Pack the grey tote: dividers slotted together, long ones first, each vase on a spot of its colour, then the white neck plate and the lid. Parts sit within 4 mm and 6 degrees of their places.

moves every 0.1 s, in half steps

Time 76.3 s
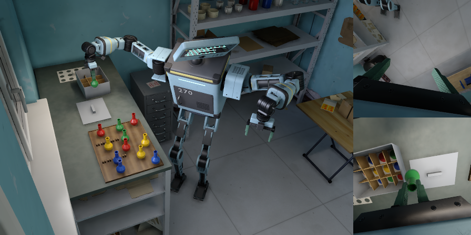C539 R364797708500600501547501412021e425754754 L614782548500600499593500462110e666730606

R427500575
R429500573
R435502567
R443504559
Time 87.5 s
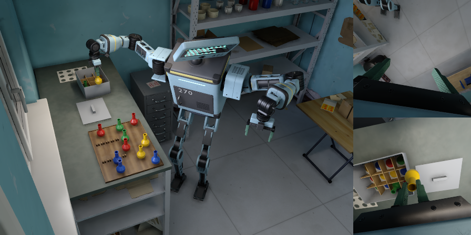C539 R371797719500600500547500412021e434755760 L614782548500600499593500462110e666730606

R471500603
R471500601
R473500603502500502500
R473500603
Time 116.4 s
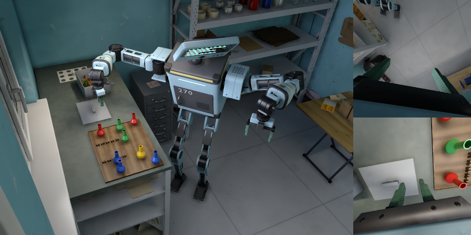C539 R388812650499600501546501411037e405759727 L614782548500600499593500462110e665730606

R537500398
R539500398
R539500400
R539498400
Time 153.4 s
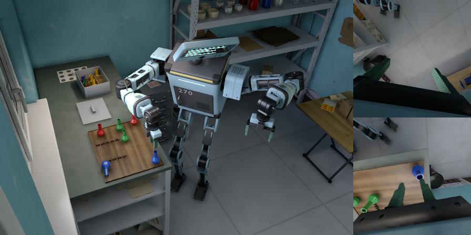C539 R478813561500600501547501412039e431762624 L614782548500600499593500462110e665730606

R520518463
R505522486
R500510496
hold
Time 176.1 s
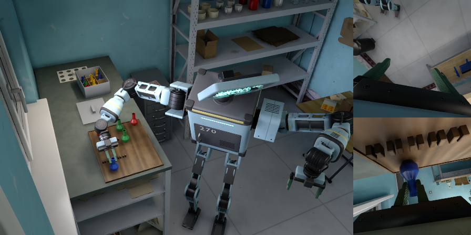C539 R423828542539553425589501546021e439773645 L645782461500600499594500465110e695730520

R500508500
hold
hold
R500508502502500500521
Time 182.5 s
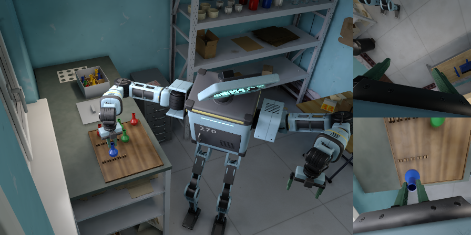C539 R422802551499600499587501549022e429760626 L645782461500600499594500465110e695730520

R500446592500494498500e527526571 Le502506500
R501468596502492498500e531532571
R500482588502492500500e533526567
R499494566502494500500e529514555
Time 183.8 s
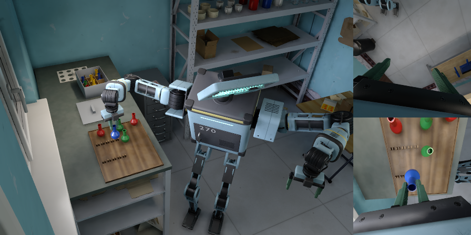C539 R421795576499600500584500554022e438765647 L644782462500600500594500465110e695730521

B490489499
B487487499
B484484498
B481481498
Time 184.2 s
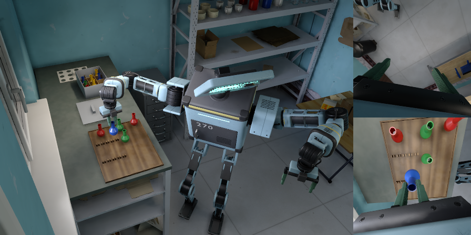C539 R418795583499600500584500554022e435765654 L641782468500600500593500464110e691730528

R500500502 B478478497
B476475497
B474473497
B472471497
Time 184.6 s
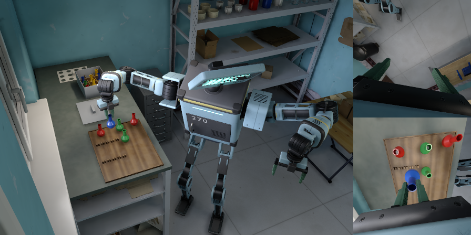C539 R411795600499600500585500553022e429765669 L633782483500600500593500463110e685730540

B470469496
B468467496
B467465496
B466464496
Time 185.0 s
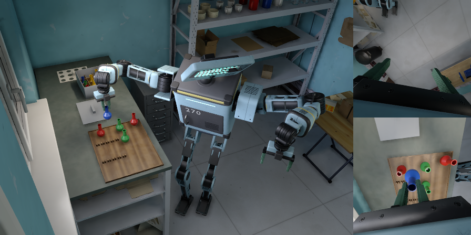C539 R402795621499600500586500552022e422765688 L623782501500600500593500462110e676730557

B464463496
B463462496
B463461496
B462461495
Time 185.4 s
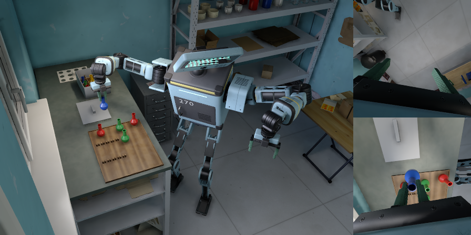C539 R394795641499600500586500551022e413765711 L613782519500600499592500461110e665730576

B462461495
B462461495
B462461496
B463462496
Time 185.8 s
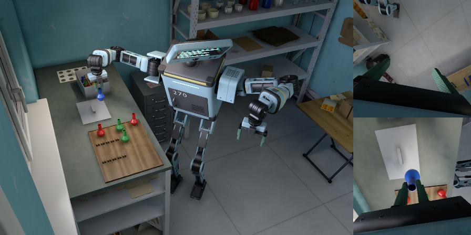C539 R384795668499600500587500550022e405765735 L601782543500600499592500460110e655730596

B464462496
B465463496
B466465496
B467467496
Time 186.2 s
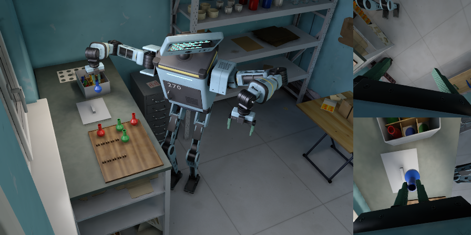C539 R375795690500600500587500548022e397765757 L591782562500600499591500459110e646730616

B469468496
B471470496
B473472497
B476475497
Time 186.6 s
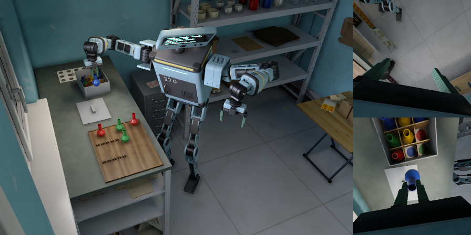C539 R369795708500600500588500548022e391765776 L583782578500600499591500458110e638730632

B478477497
B480480498
B483483498
B486485498
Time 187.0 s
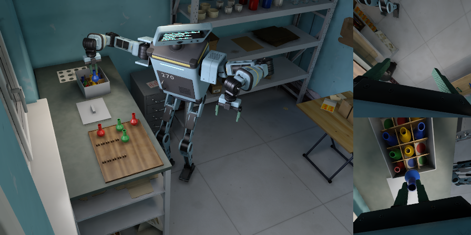C539 R365795721499600500588500547022e388765789 L578782589500600499590500457110e633730642

B489488499
B492491499
B495494499
hold
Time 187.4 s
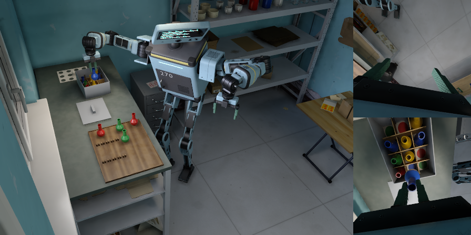C539 R363795725500600500588500547022e386765794 L576782593500600499590500457110e631730647

hold
hold
R502510498
R504524498
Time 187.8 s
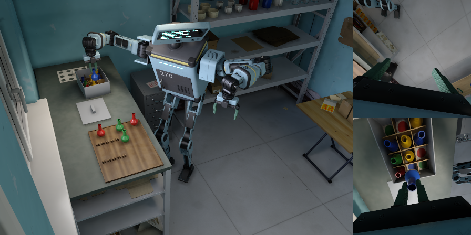C539 R364797725499600500588500547022e386765794 L576782592500600499590500457110e631730647

R502540498e508488510
R502554496e509488512
R500570498502500502500e506496508
R500578498e506504510
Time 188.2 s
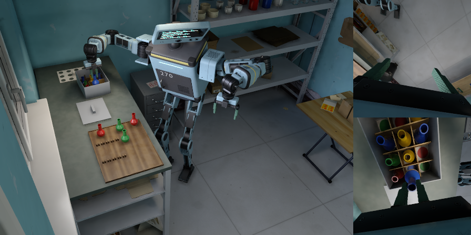C539 R364807724499600501588500547022e387764796 L576782593500600499590500457110e631730647

R500576500
R500566500
R500550500
R500532500
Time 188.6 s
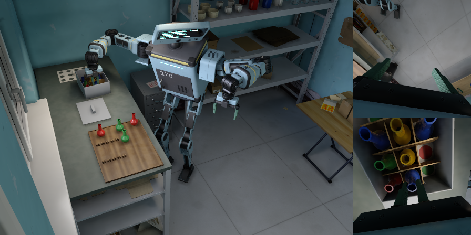C539 R364822724499600501588500547022e388764797 L576782593500600499590500457110e631730647

R500520500
R500516500
hold
R498502500
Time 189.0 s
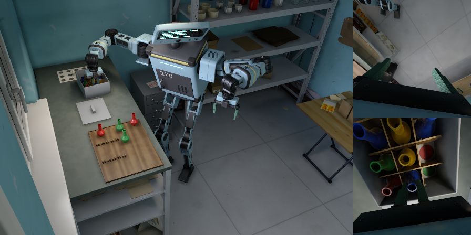C539 R364826724499600501588500547022e388764797 L576782593500600499590500457110e631730647

hold
R500500500
R500500500500500500510
R500500500500500500508
hold
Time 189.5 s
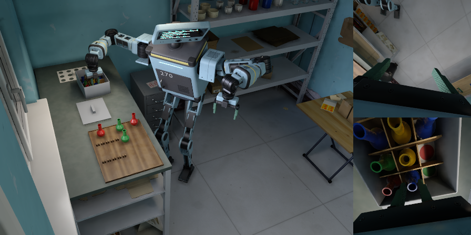C539 R364826724499600501588500547030e388764797 L576782593500600499590500457110e631730647

hold
R500498500
R500488500
R502472498500502500500
R510452492500506500500
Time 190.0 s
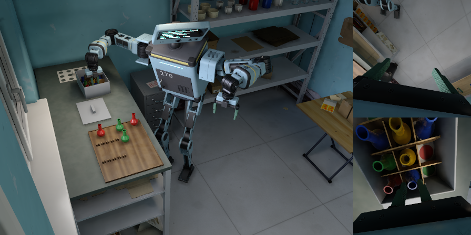C539 R364824724499600501588500547030e388763797 L576782593500600499590500457110e631730647

R519438481500510500500e492506490
R536452460500520500500
R551476442500530498503
R561492431500534498500
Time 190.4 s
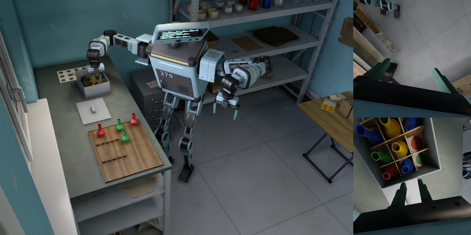C539 R371813716499600501594501533033e384763792 L576782593500600499590500457110e631730647

R563498431500536500500
R563500431500538500500
R561500431500538500500
R563500431500538500500
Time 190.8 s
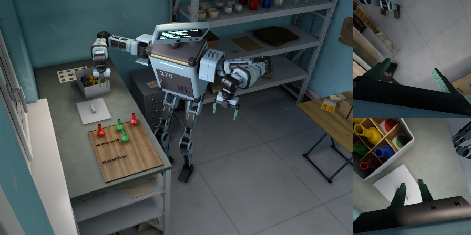C539 R385813701499600501600501506033e375761777 L576782593500600499590500457110e631730647

R563500431500538500503
R563500431498536498500
R563500431498536498500e480486409
R563500431500538500500e485484399
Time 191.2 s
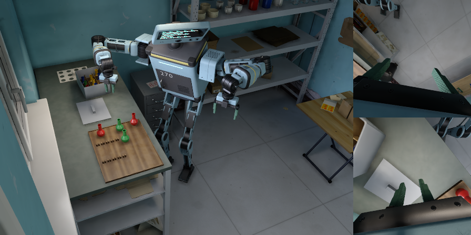C539 R397813688500600501598500482036e369759757 L576782593500600499590500457110e631730647

R561498429500538500500e491484398
R561500429498538500500
R561500431498538500500
R563500433500536500500
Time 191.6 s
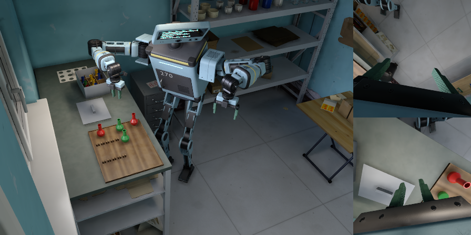C539 R412813671500600501588501452036e369756735 L576782593500600499590500457110e631730647

R563498431500536500503
R563500431498538500500e526490405
R563500431498538500500e532492406
R563500431500536500500e538494408
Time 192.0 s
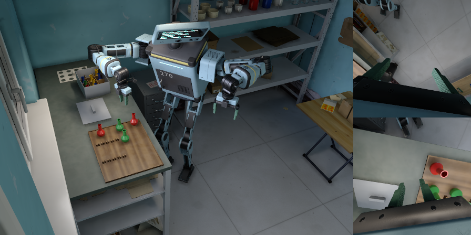C539 R424813658499600501574501432039e374754713 L576782593500600499590500457110e631730647

R563500433500536500500e542496414
R557502435498534500500e543496426
R549508444498530500500e539500438
R534512462498522500500
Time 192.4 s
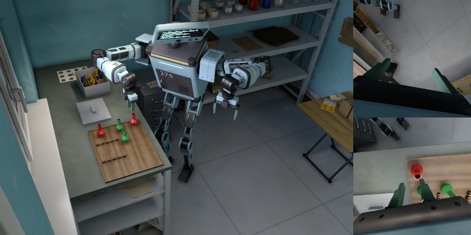C539 R437813644499600501554501416039e384754696 L576782593500600499590500457110e631730647

R519516481500512500500
R508510492
hold
hold
hold
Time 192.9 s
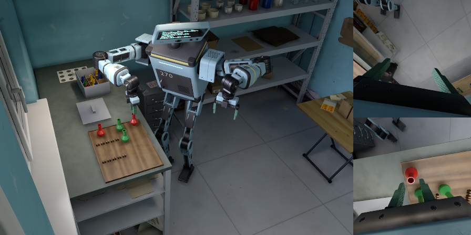C539 R441816639499600501547501412039e386755693 L576782593500600499590500457110e631730647

hold
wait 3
R498508502
R496520504
R498532504
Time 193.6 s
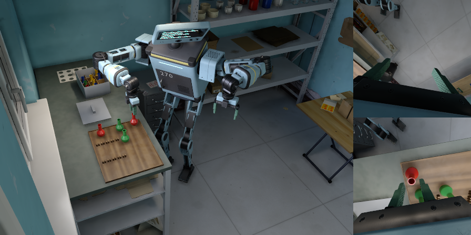C539 R440818640499600501547501412039e386756693 L576782593500600499590500457110e631730647

R498538502
R500534502
R500524500
R500514500
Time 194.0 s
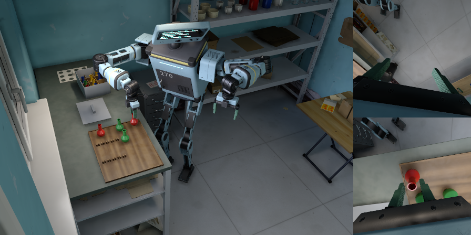C539 R440825640499600501547501412039e385760693 L576782593500600499590500457110e631730647

hold
R500502500
R500502500500500500461
hold
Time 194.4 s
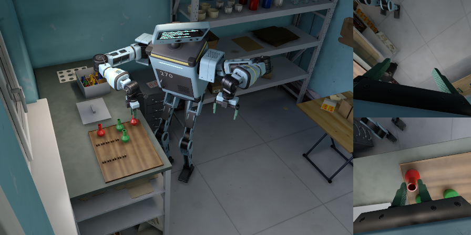C539 R440825640499600501547501412023e385760693 L576782593500600499590500457110e631730647

hold
hold
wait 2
R500486500
R498468502
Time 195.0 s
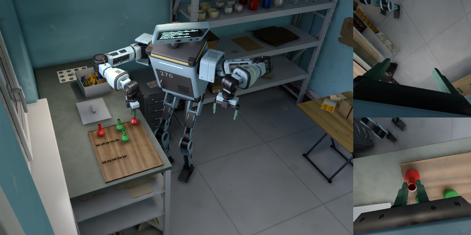C539 R440825640499600501547501412022e385760693 L576782593500600499590500457110e631730647

R494440506e493464512
R489418517e487452523
R474412535
R458420554
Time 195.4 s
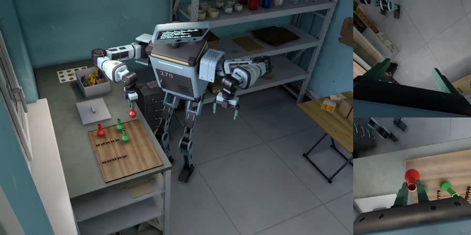C539 R437809644499600500547501412022e382751698 L576782592500600500590500457110e631730647

R445438571
R438454581
R434472587
R432482587500500500500
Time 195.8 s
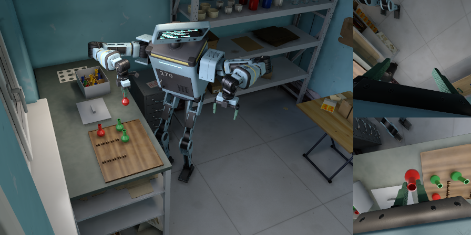C539 R426799658499600500547500412022e373749718 L576782593500600500590500457110e631730647

R430492587e472506619
R428498589
R430500589
R430500589
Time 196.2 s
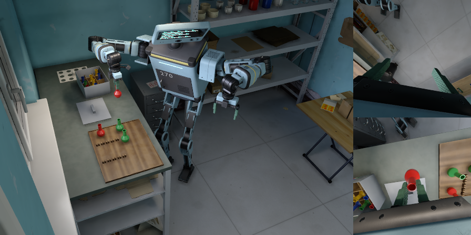C539 R409797680500600500547500412022e369752745 L576782593500600499590500457110e631730647

R430500589
R430500589
R430500589
R430500587
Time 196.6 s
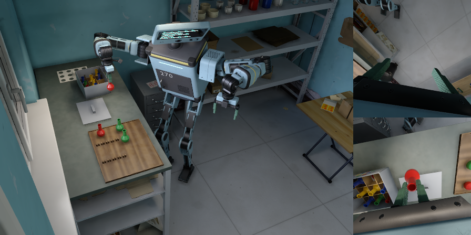C539 R394797700499600500547500412022e373758772 L576782593500600499590500457110e631730647

R430500587
R430500589e546530590
R430500589
R432502587500500498500e553512570
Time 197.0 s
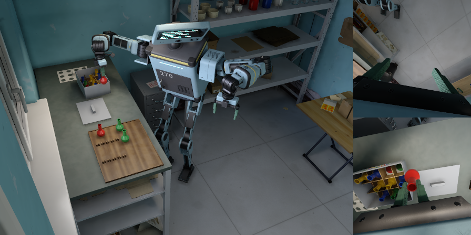C539 R380797717499600500547501412022e384764792 L576782593500600500590500457110e631730647

R432502587e555488567
R430500587e555472561
R430498587e550462550
R430498587500500502500e546454540
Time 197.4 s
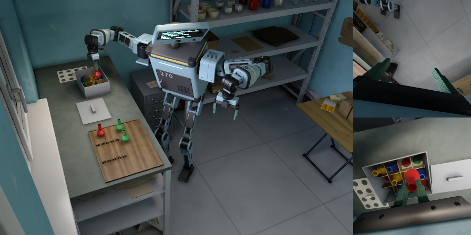C539 R363797738501600501547500412022e396760806 L576782593500600499590500457110e631730647

R430500587
R432500585
R436502579
R443504571
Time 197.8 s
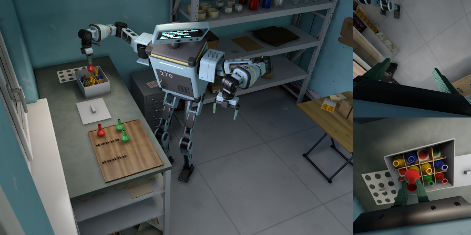C539 R349797757500600501547501411022e402755811 L576782593500600499590500457110e631730647

R458506552e504506504
R475504531
R489502513
hold
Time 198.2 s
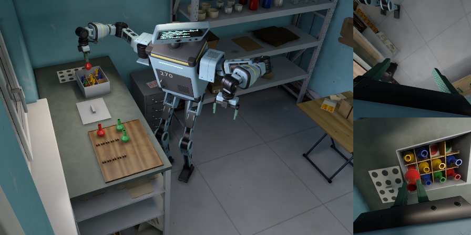C539 R342798765500600501547501412022e403755811 L576782593500600499590500457110e631730647

hold
hold
hold
hold
R502500498
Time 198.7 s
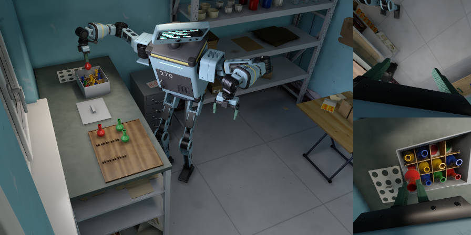C539 R342798765500600501547501412022e403755811 L576782593500600499590500457110e631730647

hold
hold
hold
R498512504
R498528506500500502500
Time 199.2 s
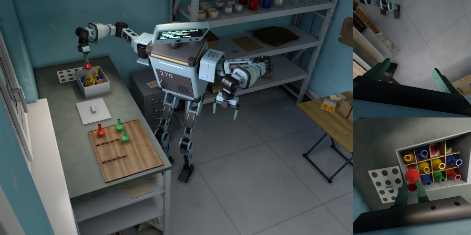C539 R342798765500600501547501412022e403756811 L576782593500600499590500457110e631730647

R498552504
R498574500
R500584500e502514502
R500580500e502516502
